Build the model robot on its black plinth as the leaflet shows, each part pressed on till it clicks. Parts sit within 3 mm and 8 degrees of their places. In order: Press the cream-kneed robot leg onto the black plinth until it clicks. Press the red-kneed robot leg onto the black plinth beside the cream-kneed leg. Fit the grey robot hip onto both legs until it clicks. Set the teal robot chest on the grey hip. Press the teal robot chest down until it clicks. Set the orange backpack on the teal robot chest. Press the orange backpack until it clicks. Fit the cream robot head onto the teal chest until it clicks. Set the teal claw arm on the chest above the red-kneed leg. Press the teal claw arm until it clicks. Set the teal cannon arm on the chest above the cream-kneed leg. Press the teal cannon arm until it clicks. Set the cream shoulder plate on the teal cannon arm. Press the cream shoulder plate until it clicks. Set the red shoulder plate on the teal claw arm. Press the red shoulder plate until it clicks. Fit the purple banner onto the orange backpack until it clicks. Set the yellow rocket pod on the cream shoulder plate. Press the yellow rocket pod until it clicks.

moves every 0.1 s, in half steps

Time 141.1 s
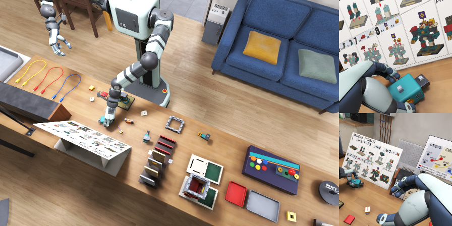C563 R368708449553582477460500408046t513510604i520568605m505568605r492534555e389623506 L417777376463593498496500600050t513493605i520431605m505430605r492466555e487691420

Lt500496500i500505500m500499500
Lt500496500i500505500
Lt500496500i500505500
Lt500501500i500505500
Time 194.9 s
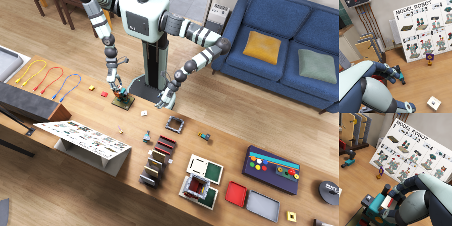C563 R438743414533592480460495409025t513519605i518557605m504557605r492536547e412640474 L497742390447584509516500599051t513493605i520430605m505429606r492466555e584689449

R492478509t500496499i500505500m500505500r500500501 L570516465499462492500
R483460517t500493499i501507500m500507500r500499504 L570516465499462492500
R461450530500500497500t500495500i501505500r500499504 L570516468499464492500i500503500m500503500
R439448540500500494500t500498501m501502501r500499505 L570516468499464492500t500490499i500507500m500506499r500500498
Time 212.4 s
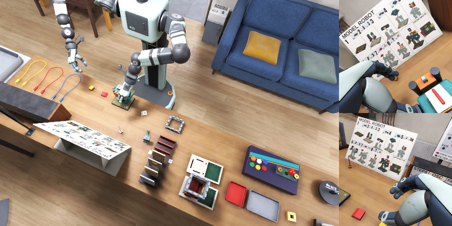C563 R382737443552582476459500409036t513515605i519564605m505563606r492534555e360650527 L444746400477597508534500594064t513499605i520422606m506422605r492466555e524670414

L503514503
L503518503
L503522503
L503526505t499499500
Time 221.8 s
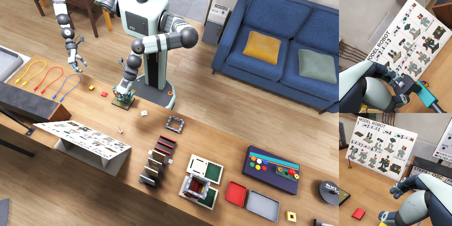C563 R382737443552582477459500409036t513515605i519564605m505563606r492534555e360650527 L451715385497600502553500585018t512478604i521446606m505447605r492464547e531652422

L439498582500504500500
L441502584500504500500
L439510582500506500500
L442520579e429498505
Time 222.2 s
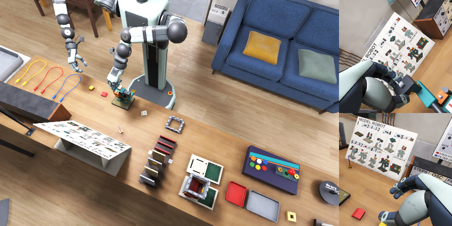C563 R382737443552582476459500409036t513515605i519564605m505563606r492534555e360650527 L437717403498600502556500583018t512478604i521446606m505447605r492464547e518648424

L446536575502504501500
L451552569502504501500t505475490
L459566560499504502500
L468576549
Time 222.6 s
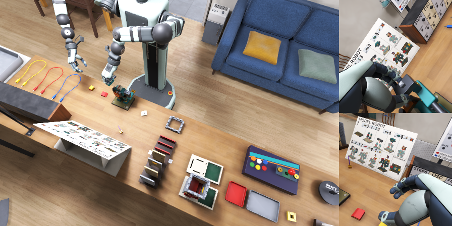C563 R381737443552582476459500409036t513515605i519564605m505563606r492534555e360650527 L428727416497600502558500582019t513478604i521446606m505447605r492464547e503650424

L481572534500502500500
L494562519t504475491i497515495
L506546505e488534487
L511532499
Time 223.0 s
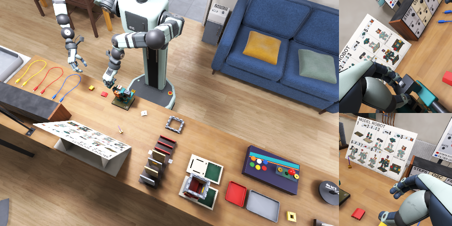C563 R381737443552582476459500409036t513515605i519564605m505563606r492534555e360649527 L425741421497600502558500581019t514478604i520446606m505447605r492464547e495658423

L510516498
hold
hold
hold
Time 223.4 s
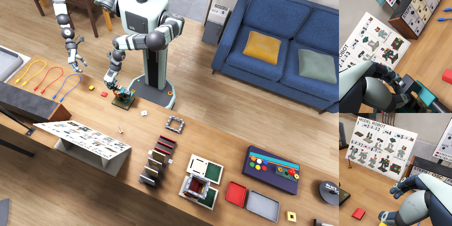C563 R382737443552582476459500409036t513515605i519564605m505563606r492534555e360649527 L426743420497600502558500581019t514478604i520446606m505447605r492464547e495659422

Lt502475491i497516494m500510496
hold
L506498500
L506498500
hold
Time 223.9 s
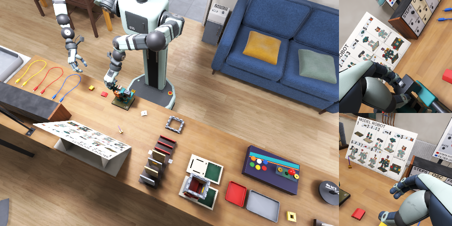C563 R382737443552582476459500409036t513515605i519564605m505563606r492534555e360649527 L426743420497600502558500581019t514478604i519446606m506447605r492464547e495659422

hold
L506504500502496504500
L510510498502490507500
L513514498502490507500
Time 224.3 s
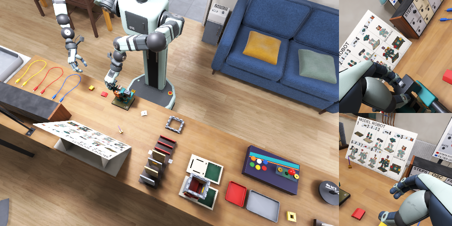C563 R381737443552582476459500409036t513515605i519564605m505563606r492534555e360649527 L427745420495600503555501583019t514478604i519446606m506447605r492464547e496660421

L511512499500492506500
L511508499
L508506499
L506502500502500501500t501475491i499515495
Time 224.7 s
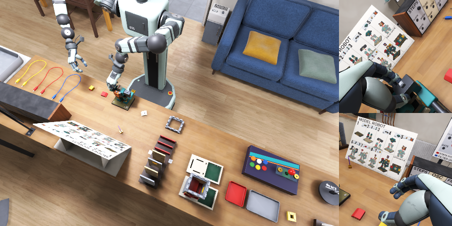C563 R382737443552582477459500409036t513515605i519564605m505563606r492534555e360649527 L428747419492600503552502585019t514478604i519446606m506447605r492464547e496661421

hold
hold
hold
L503498503498496499500
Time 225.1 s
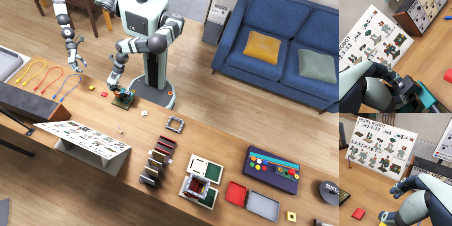C563 R382737443552582476459500409036t513515605i519564605m505563606r492534555e360649527 L428747419492600503552501585018t511478604i521447606m506447605r492464547e497662420

L503500503498490499500t505475491m499511495
L503500503498488499500
hold
L502502501
